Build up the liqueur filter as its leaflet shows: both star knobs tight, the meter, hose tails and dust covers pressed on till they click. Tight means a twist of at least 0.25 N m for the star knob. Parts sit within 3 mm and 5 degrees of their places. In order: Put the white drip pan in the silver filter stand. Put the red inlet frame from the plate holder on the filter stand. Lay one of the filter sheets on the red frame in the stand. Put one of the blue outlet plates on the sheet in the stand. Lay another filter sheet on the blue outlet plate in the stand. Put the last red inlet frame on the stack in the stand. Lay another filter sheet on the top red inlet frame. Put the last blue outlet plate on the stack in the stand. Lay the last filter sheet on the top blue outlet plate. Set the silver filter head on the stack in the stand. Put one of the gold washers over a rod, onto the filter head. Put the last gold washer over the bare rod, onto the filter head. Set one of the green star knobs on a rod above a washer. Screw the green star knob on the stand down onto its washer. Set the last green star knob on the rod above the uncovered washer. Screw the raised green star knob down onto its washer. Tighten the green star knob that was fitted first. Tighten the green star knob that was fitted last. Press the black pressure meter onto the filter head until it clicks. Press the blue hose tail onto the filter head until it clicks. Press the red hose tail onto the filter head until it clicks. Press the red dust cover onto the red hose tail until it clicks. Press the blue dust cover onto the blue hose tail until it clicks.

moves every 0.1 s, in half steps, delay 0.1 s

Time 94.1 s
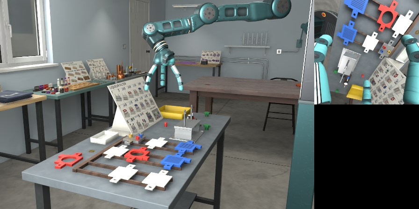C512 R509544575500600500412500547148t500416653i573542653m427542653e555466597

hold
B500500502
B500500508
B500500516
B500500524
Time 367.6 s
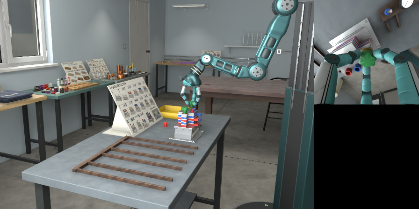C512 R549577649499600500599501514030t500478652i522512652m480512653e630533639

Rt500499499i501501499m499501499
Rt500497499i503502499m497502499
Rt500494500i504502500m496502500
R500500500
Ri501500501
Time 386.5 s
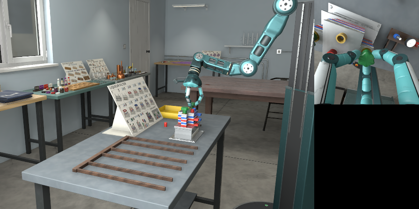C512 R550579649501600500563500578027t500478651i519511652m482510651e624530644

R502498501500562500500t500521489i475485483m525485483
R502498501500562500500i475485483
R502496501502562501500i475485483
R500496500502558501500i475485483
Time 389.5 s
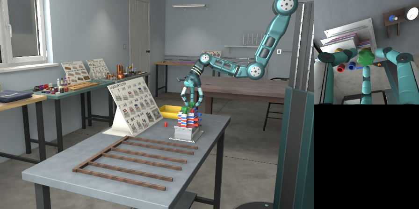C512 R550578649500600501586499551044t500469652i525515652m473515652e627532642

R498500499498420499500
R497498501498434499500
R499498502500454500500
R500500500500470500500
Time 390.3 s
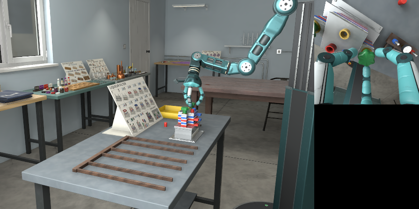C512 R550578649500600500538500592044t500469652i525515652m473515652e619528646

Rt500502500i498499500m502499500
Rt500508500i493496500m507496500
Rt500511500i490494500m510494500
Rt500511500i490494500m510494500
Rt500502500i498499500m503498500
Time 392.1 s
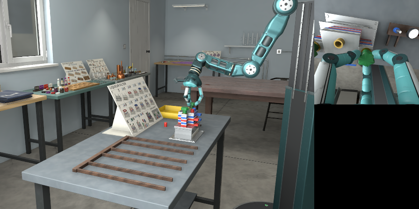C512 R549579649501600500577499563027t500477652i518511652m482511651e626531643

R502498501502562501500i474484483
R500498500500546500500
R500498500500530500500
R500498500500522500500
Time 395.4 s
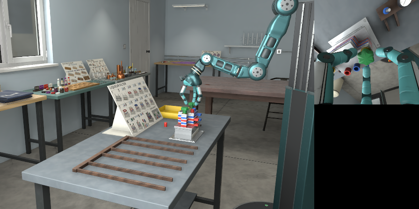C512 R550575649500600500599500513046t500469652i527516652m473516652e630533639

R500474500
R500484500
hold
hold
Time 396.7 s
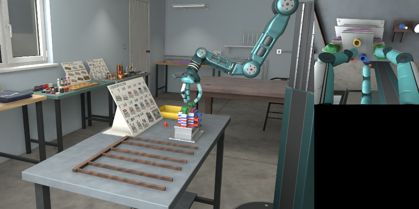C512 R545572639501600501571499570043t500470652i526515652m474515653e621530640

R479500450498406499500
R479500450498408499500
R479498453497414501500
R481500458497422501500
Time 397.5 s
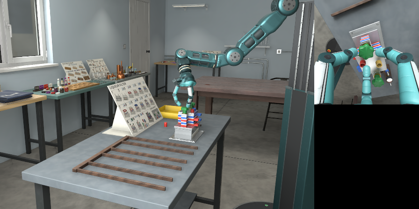C512 R538574620501600500462500593044t500470653i526515652m474515653e596513635

R500522500
hold
R502502501
hold
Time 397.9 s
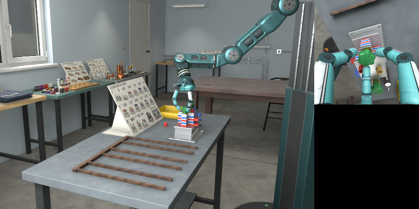C512 R538578620501600500462500592044t500470653i526515652m474515653e596513635

Rt500503500i498499500m503498500
Rt500509500i493496500m508495500
Rt500512500i490494500m511494500
Rt500512500i490494500m511494500
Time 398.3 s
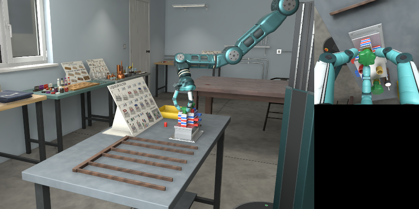C512 R538579620500600500462500593034t500475653i523513653m478513653e596513635

Rt500499499i500500499m506497499
Rt500510495i488493494m511493494
Rt500519490i477487486m522487486
Rt500521490i476486486m522487485
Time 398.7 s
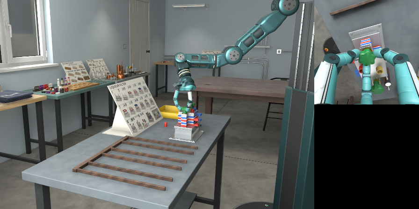C512 R538579620500600500462500593029t500477653i521512653m482510653e596513635

hold
Rt500522489i474485485m524486484
Rt500524488i472483482m527485482
R500498500500512500500t500525487i471483481m528484480
R500498500500528500500i471483481
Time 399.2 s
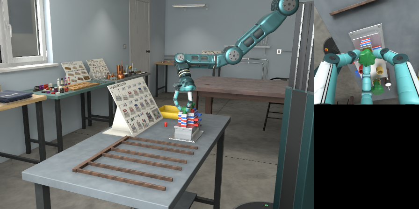C512 R538579620501600500463500593027t500478652i520512652m483510653e597513635

R500498500500544500500t500522489i474484484m525485483
R500498500500554500500t500524488i472483483m527485482
R499498502500560500500t500525487i471483481m528484480
R499498502500564500500i471482481
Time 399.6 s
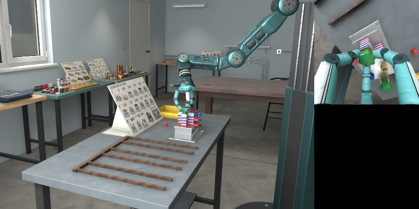C512 R538579620501600500495500600027t500478652i520511652m483510652e603519636

R499498502502564501500i471482481
R499498502501562503500
R499498502501548503500
R499498502500532500500
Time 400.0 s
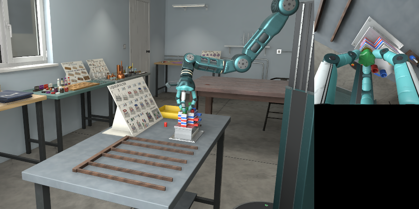C512 R538579620501600500539500592027t500478652i520511652m483510652e611524635

R499498502500522500500i472482481
R499498502502520501500
R499498502502522501500i472482481
R499498502500526500500i472482481
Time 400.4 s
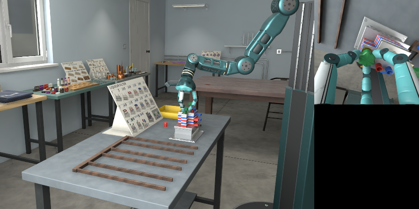C512 R538579620501600500552500585027t500478652i520511652m483510652e613525635

R498498503500540500500i472482481
R498498503502554501500i472482481
R501498503502558501500i472482481
R500498504502554501500i472482481
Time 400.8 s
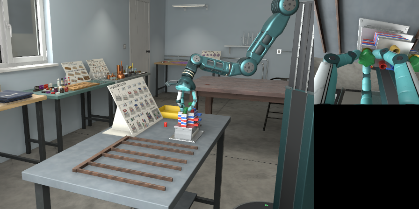C512 R538579620501600500577500564027t500478652i520511652m483510652e617528633

R500498504500542500500i472482481
R500498504500530500500i472482481
R500498504502518501500i472482481
Ri472482481
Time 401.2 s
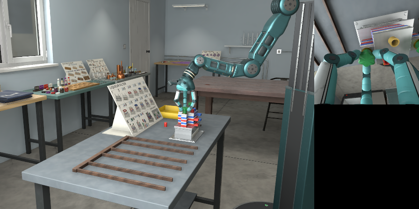C512 R538579620500600499591500542027t500478652i520511652m483510652e619529632

Ri472482481
R500498504501500498500i472482481
Ri472482481
Ri472482481
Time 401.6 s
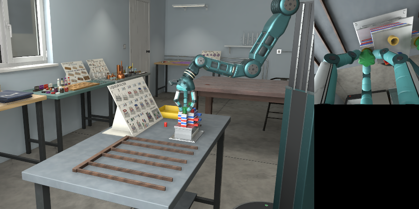C512 R538579620500600500591500541027t500478652i520511652m483510652e619529632

R501500503500500500500i472482481
Ri472481481
Ri472481481
Ri472481481
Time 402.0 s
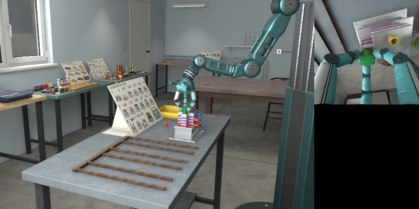C512 R538579620500600499591500541027t500478652i520511652m483510652e619529632

Rt500521490i476484485m524486484
Rt500509497i489493495m511494495
Rt500499500i500500501m500500501
Rt500499500i501500500m499500500
Rt500498500i501501500m499501500
R500502500t500499499i502501499m499501499
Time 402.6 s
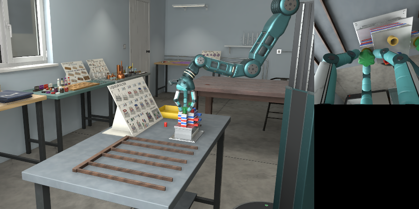C512 R538579620500600500591500541032t500475653i521512653m480512653e619529632

Rt500496499i504502499m497502499
Rt500494500i505503500m493504499
Rt500495500
Rm496502500
hold
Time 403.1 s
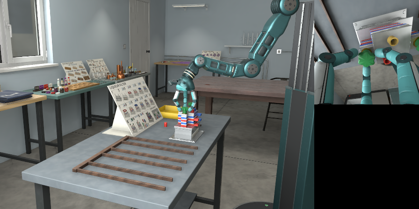C512 R538579620500600500591500541044t500470652i526515652m474515652e619529632

R502498501500488500500
R501498503500472500500
R501498503500452500500
R499500502500434500500
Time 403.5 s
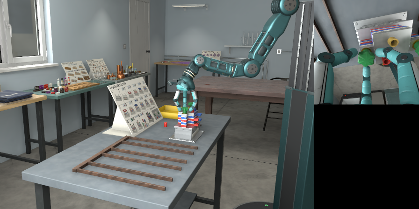C512 R538579620501600500585500553044t500469652i526515652m474515652e617528633

R499500502500414500500
R499500502500398500500
R498498499498392499500
R498498499498394499500
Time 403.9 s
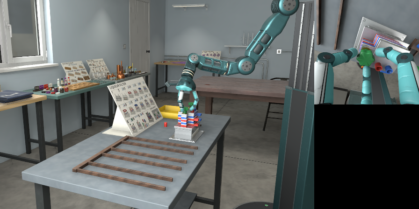C512 R538579620500600501535499594045t500469652i526515652m474515652e608522635

R498500499498408499500
R500500500498426499500
R500498500500446500500
R500498500500464500500
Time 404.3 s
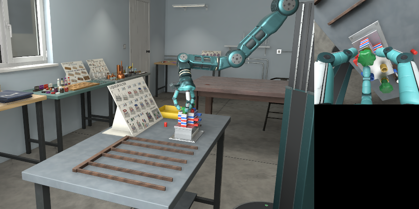C512 R538579620500600500474500596045t500469652i526515652m474515652e598514636

R500500500500480500500
R500500500
hold
hold
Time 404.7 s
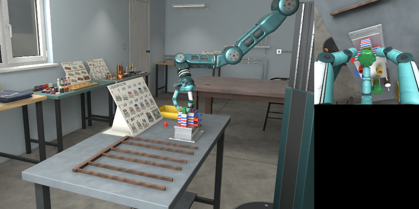C512 R538578620500600500461500592045t500469652i526515652m474515652e596513635

Rt500501500i499499500m501499500
Rt500507500i494496500m506496500
Rt500512500i490494500m510494500
Rt500512500i490494500m510494500
Rt500502499i496498498m507496499
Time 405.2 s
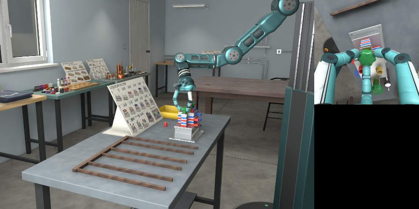C512 R538578620500600500462500592034t500475654i523513654m479512654e596513635

Rt500511494i485491491m513492492
Rt500519489i474485484m523487485
R500502500501512498500t500518492i477487488m520489488
R500500500500526500500t500519491i475486486m522488487
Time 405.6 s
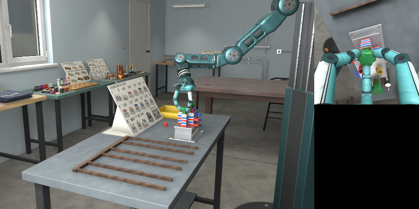C512 R538579620501600500464500593032t500476652i522513652m480511652e597513635

R500498500500540500500t500521490i473484484m524486485
R500498500500552500500t500523488i470482481m527485482
R497500501500562500500i470482481m526485483
R497498501502564501500i470482481m524486485
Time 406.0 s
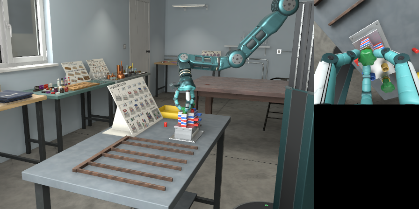C512 R538579620501600500498500600030t500476652i522513652m482510651e603519636

R498498503502566501500i471482481
R498498503500566500500
R498498503500566500500
R500498500502564501500i474484483
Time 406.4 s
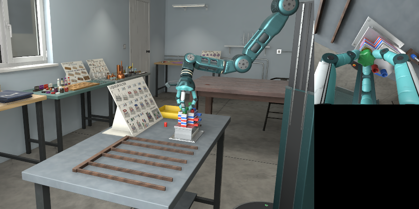C512 R538579620501600500538500592028t500477651i519511651m482510651e609523635

R500498500502564501500i474484483m525486484
R500498500502564501500i475484483
R499498502501562503500i475484483
R501498503501558503500i475484483
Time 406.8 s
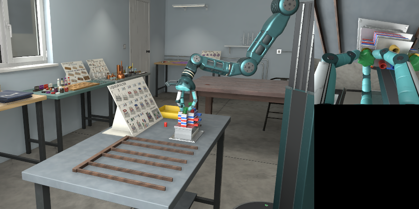C512 R538579620501600500578499562028t500477651i519511651m482511651e617528633

R501498503500548500500i475484484
R499498502500534500500i476484484
R499498502500520500500i476484485
Ri476484485
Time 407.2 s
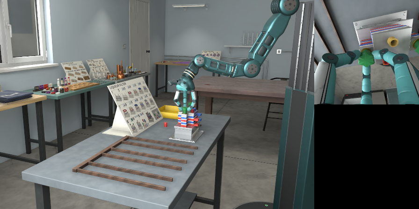C512 R538579620500600500591500542027t500477651i518511651m482510651e619529632

R500500500500500500500i476484485
Ri476484485
Ri476484485
Ri477484485
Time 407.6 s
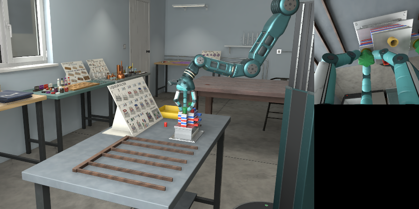C512 R538579620500600500590500544027t500477651i518511651m482510651e619529632

Ri477484485
Ri477484485m524485484
R500500500500508500500i477484485m524485484
R500500500500514500500i477483485m524485484
R500500500500516500500i477483485m524485484
Ri477483485m524484484
Ri477483485m524484484
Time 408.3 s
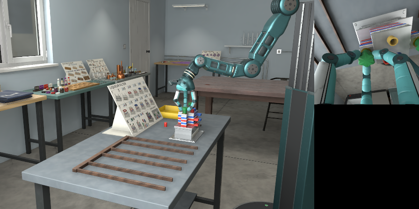C512 R538579620500600500592500539027t500477651i519511651m482510651e619529632

Ri477483485m524484484
Ri477483485m524484484
Ri477483485m524484484
Rt500521490i478484486m523485485
Rt500510496i489492494m512492494
Rt500499500i499500500m501500500
Ri501500500m499500500
Rt500499500i501501500m499501500
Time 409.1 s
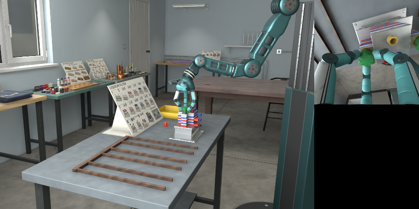C512 R538579620500600499592500538030t500476651i520511651m481511652e619529632

R500500500t500499500i501501500m499501500
Rt500497500i502501500m498501500
Ri502501500m498501500
hold
